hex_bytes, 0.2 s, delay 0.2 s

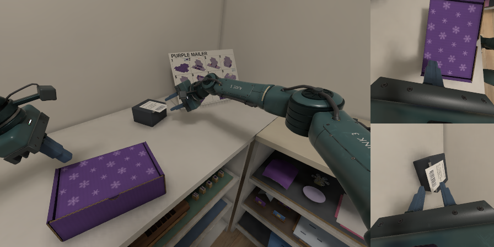R -61 287 632, -75 53 40, -47 -85 25, 36. L -285 265 288, 31 91 27, 41 14 -90, 0. Base. Camera 394, 0 52 85, 100 0 0

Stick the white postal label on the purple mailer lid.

80F7EF89B800800800AC1800800800800800800FFC800800800
